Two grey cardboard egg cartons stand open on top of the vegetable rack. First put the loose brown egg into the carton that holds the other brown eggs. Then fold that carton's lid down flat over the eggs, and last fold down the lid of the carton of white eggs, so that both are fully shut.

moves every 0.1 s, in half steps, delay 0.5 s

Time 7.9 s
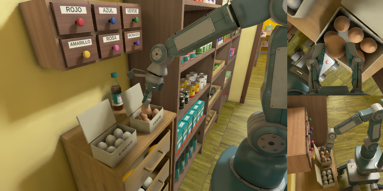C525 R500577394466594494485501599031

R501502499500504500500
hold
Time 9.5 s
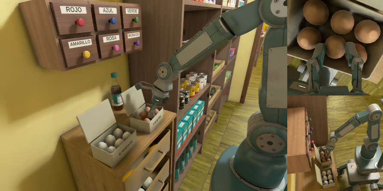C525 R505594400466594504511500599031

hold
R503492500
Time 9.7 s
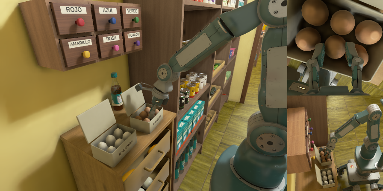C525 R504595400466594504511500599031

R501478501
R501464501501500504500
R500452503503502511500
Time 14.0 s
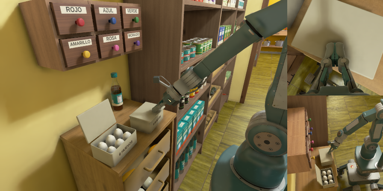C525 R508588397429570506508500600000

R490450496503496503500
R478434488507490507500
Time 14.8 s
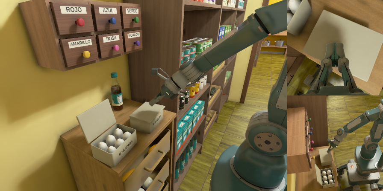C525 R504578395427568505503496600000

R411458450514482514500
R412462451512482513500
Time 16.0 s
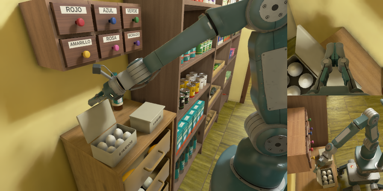C525 R452564373414551494476471592000

R569506462489504491500
R569518462488504490500
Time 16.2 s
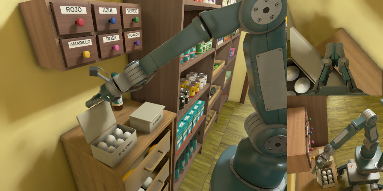C525 R449566374414551493476471593000

R567528464485506490500
R563538465485506490500
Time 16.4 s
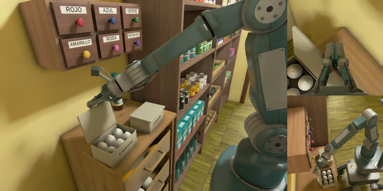C525 R451566373414551493476472593000

R555550470486506488500
R547556474488506487500
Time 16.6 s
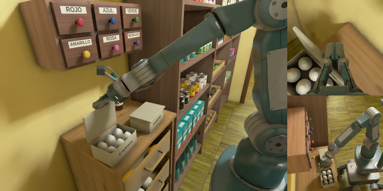C525 R459565368416554492477477594000

R534556481490504490500
R523548489490504493500
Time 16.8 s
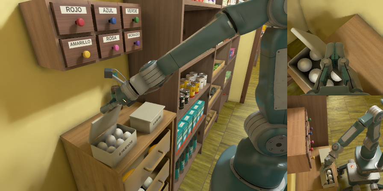C525 R466568364418556491477483596000

R513538496492504494500
R507526499494502494500
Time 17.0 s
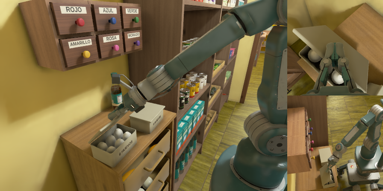C525 R471572361419558490479488597000

R504516499
R504506499
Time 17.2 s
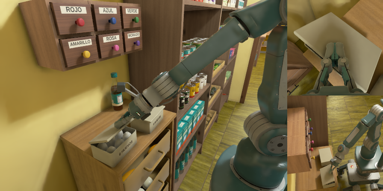C525 R477579358422562489481494598000

R503502500
R503504500
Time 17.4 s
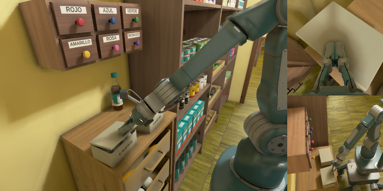C525 R479584357424563488483498599000

hold
hold
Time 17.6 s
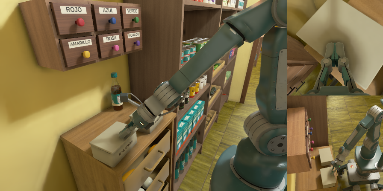C525 R479587357425565487483500599000

R501496501
R501486501500500500540
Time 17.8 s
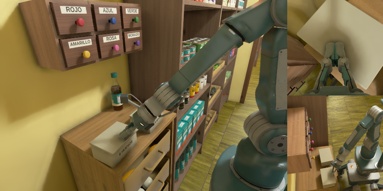C525 R479588357425565487483500599000

R497466503500500500540
R494450506500500500540
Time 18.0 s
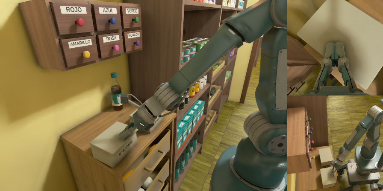C525 R479588357424564487483500599000

R491444508500500500540
R490448512500502500540
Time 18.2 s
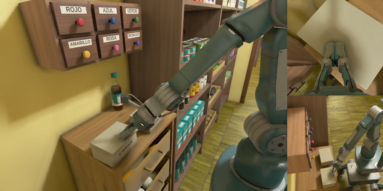C525 R479588357424564487483500599000

R491460511500502500531
R496474507
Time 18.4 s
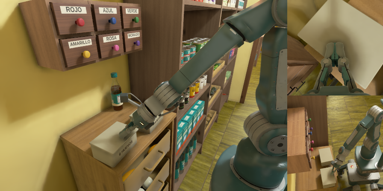C525 R479586357425565487483500599000

R500486503
hold
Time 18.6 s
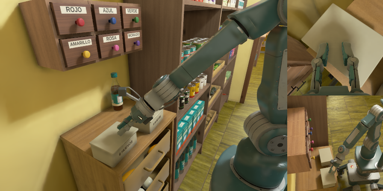C525 R478581357425565487483500599030

hold
hold
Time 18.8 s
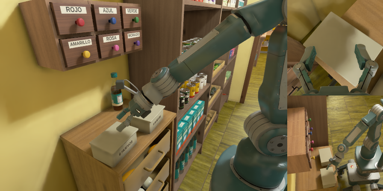C525 R476576359425565488484500599064

hold
hold
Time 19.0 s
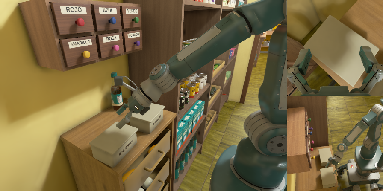C525 R476574359425565488484500599070

hold
hold
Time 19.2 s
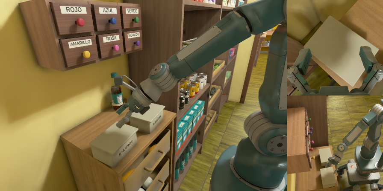C525 R476574359425565488484500599070

hold
hold
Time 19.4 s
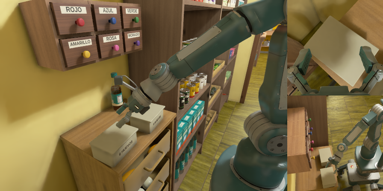C525 R476574359425565488484500599070

hold
hold
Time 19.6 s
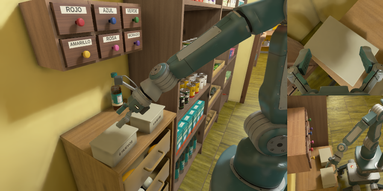C525 R476574359425565488484500599070

hold
hold
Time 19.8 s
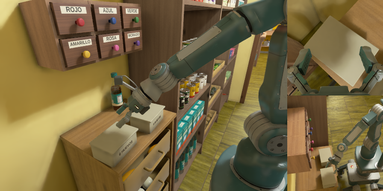C525 R476574359425565488484500599070

done
